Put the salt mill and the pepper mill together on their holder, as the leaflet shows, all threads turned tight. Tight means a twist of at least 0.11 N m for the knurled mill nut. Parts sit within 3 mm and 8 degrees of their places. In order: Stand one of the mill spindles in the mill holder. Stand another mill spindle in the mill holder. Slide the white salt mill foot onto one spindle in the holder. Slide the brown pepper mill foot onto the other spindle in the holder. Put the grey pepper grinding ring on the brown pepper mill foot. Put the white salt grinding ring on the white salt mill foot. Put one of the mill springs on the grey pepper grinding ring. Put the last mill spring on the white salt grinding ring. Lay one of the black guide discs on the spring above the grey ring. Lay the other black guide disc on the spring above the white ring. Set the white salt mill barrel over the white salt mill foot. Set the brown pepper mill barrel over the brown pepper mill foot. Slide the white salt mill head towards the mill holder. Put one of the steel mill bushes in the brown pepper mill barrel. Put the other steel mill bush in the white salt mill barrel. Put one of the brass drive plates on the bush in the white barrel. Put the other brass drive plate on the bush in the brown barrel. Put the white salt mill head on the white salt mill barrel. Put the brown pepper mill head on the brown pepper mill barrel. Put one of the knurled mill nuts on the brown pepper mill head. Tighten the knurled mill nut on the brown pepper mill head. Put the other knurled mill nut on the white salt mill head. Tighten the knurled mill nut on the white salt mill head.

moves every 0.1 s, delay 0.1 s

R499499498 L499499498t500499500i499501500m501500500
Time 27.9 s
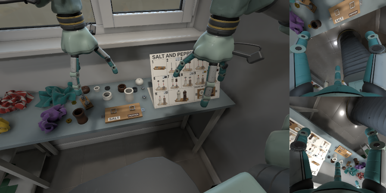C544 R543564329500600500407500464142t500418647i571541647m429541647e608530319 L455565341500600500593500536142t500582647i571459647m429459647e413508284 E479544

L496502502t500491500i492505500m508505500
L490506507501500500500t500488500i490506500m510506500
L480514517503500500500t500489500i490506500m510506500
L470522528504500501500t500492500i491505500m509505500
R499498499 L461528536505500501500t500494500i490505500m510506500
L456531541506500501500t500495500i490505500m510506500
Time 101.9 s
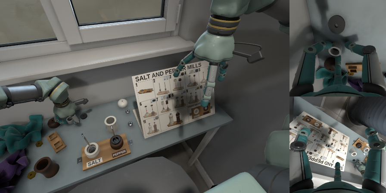C544 R543564329500600500407500464142t500418647i571541647m429541647e608530319 L405642351482598510585520451040t500530646i523488646m476488646e394550286 E479544

L501490497501501501500
L503480495
L511464487502503502500t500498501i500498501m501499501
L519452478502504503500i500497501m502498501
L526444470503506503500i499496501m504498500
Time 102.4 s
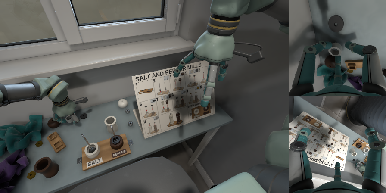C544 R543564329500600500407500464142t500418647i571541647m429541647e608530319 L407635349481598512583522450041t500530646i524487647m475487647e392542283 E479544

L530441466503506503500i497497500m506499499
L532441465503506503500i495499499m507501498
L533442464503506504500i494501498m508502497
L534444463502507504500
L536447460502507504500
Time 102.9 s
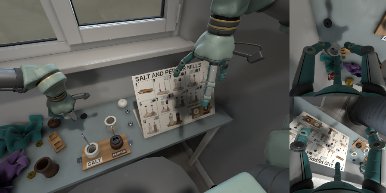C544 R543564330500600500407500464142t500418647i571541647m429541647e608530319 L420610335477596519577530443041t500528647i525484648m477486647e391522276 E479544

L540454457502507504500
L543462453503506504500
L547474449503506504500
L547487448502506504500
L544505452502506504500
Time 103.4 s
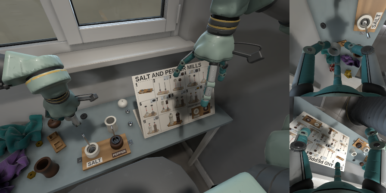C544 R543564330500600500407500464142t500418647i571541647m429541647e608530320 L436596319474593524570536438041t500528647i525484648m477486647e398508274 E479544

L537523459502506503500
L524544473501504502500
L512558485
L504566494
L500565497
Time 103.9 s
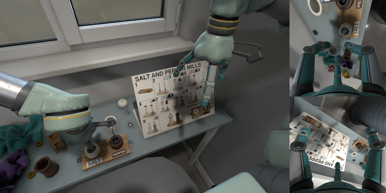C544 R543564330500600500407500464142t500418647i571541647m429541647e607530320 L448613307472592528565539435041t500528647i525484648m477486647e408517286 E479544

L500553498
L500538498
L500521498
hold
hold
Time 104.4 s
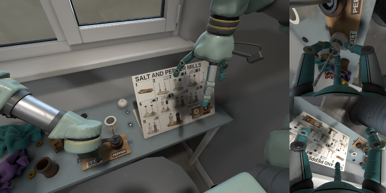C544 R543564329500600500407500464142t500418647i571541647m429541647e608530319 L448628306472592527565539435041t500528647i525484648m477486647e410530292 E479544

hold
hold
hold
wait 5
L499500499501500499500
L498502499503501498500
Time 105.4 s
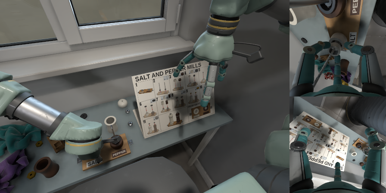C544 R543564330500600500407500464142t500418647i571541647m429541647e608530320 L448628307472592528565539435040t500528647i525484648m478486647e410530292 E479544

L498505499503501497500
L498506499
L499506499
L500505498
L501504497
